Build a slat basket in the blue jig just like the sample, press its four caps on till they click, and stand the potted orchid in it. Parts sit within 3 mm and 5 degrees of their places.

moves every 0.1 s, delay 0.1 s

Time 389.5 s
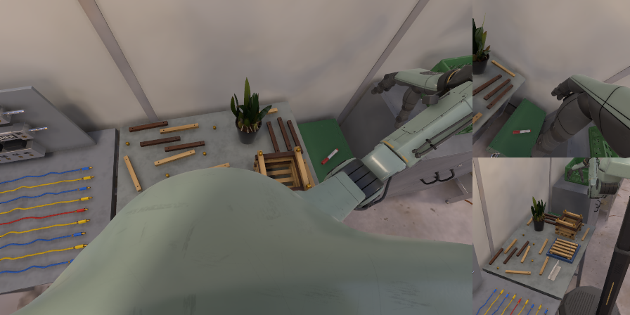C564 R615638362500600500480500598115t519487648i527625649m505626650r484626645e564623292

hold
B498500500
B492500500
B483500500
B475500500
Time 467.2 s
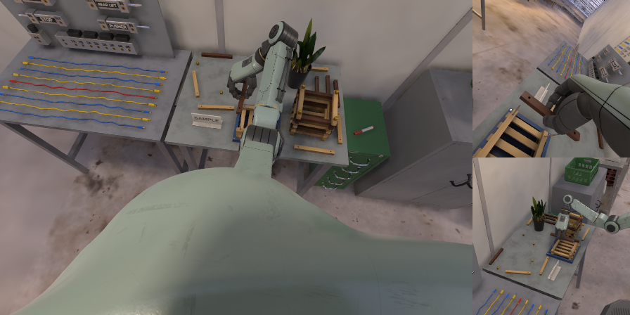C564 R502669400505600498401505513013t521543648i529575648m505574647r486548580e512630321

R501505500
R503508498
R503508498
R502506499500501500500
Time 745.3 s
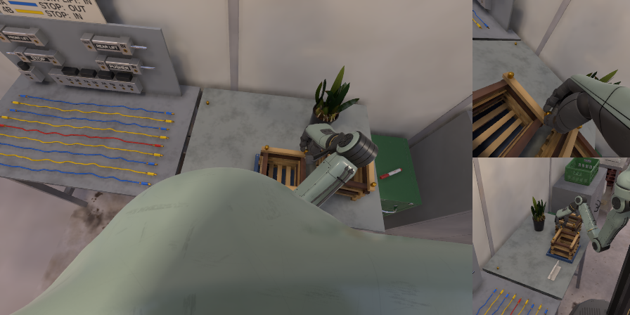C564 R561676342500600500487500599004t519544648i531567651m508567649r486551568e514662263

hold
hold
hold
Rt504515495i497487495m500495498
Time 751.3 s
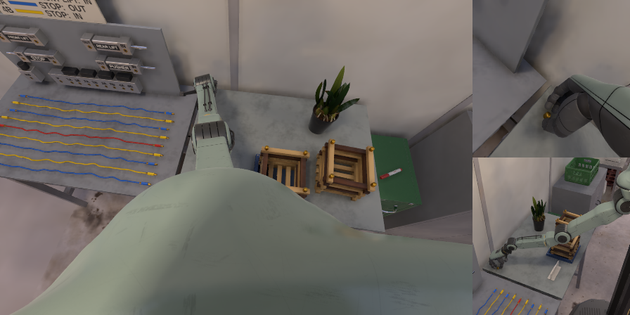C564 R460716432500600500496500600020t519537649i531575650m508577650r486548580e481629323

Rt500504500i500494500m500496500
R500500499t500504500i500494500m500495500
Rt500504500i500494500m500495500
Rt500504500m500495500
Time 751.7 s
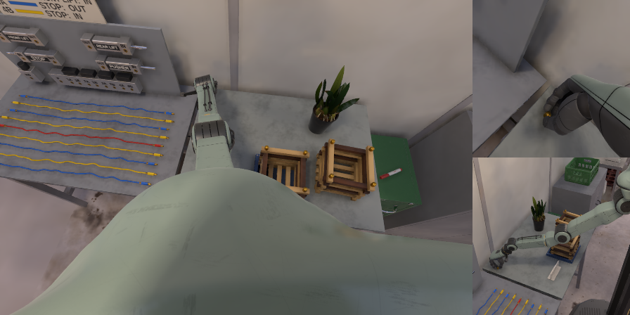C564 R460716432500600500496500600010t519541649i531569651m508571650r486548580e480628323

Rt500499500i499500499m500495500
Rm500495500
Rt501504499i499496499m500500499
Rt501510498i499494499m500500499r500501498
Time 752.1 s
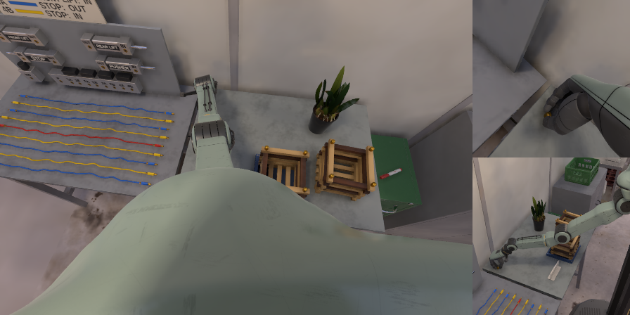C564 R460716432500600500496500600008t519540649i531568650m508567650r486548580e480628323

Rr500500496
Rt501509497m500498499
R500498500t501509497i499494498m500497498r500500496
R501490498500501500500r500500497
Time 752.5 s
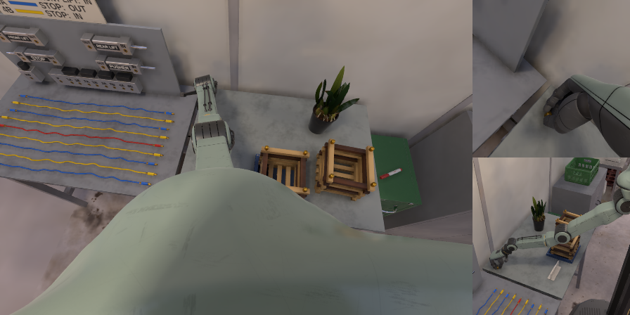C564 R460716432500600500496500600005t519543649i531567650m508568650r486548576e481628323

R502481497i499493498r500500497
R504478494500502500500t502509498m500496499r500501497
R508481487500504500500t502511497i498493497r500501497
R512487481500506500500i498492497r500501497
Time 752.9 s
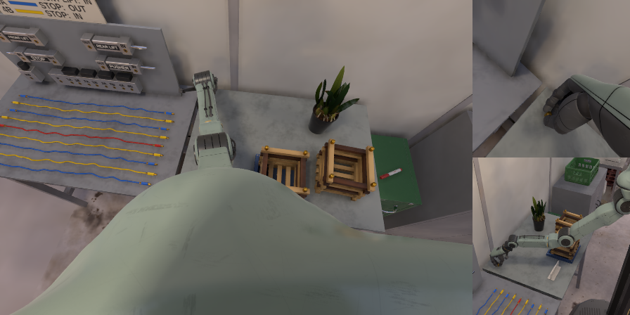C564 R461709430500600500499500600004t519543649i531566651m508568649r486549572e482635318

R514489478500507500500r500501497
R515488476499508500500r500501497
R517487472499510500500
R520485468499511500500r500502498
